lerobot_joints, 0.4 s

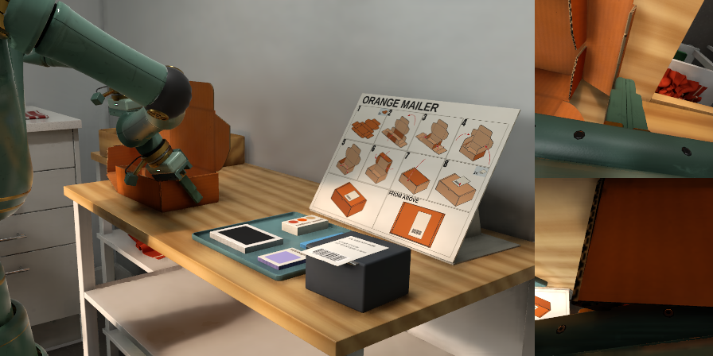R joints 68 9 -102 85 55 -95 114, 509 -28 25, 58 -14 -81, -5 98 -20, 22. L joints 76 52 -85 99 99 -92 79, 492 280 117, 11 0 -99, -5 100 -1, 0. Torso joints 363. Base. Camera -161 -1230 375, 58 79 -22, 80 -59 0
{"right_j1.pos": 67.7, "right_j2.pos": 9.5, "right_j3.pos": -101.9, "right_j4.pos": 84.6, "right_j5.pos": 54.5, "right_j6.pos": -94.9, "right_j7.pos": 113.7, "right_grip.pos": 20, "left_j1.pos": 76.1, "left_j2.pos": 52.0, "left_j3.pos": -85.0, "left_j4.pos": 99.0, "left_j5.pos": 99.5, "left_j6.pos": -92.4, "left_j7.pos": 78.6, "left_grip.pos": 0, "t1.pos": 363.2, "forward.pos": 0.0, "left.pos": 0.0, "turn_left.pos": 0.0}

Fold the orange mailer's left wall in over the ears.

{"right_j1.pos": 67.0, "right_j2.pos": 9.1, "right_j3.pos": -102.8, "right_j4.pos": 83.2, "right_j5.pos": 52.2, "right_j6.pos": -94.0, "right_j7.pos": 114.4, "right_grip.pos": 20, "left_j1.pos": 76.9, "left_j2.pos": 47.1, "left_j3.pos": -85.8, "left_j4.pos": 105.9, "left_j5.pos": 89.8, "left_j6.pos": -92.3, "left_j7.pos": 91.5, "left_grip.pos": 19, "t1.pos": 362.5, "forward.pos": 0.0, "left.pos": 0.0, "turn_left.pos": 0.0}
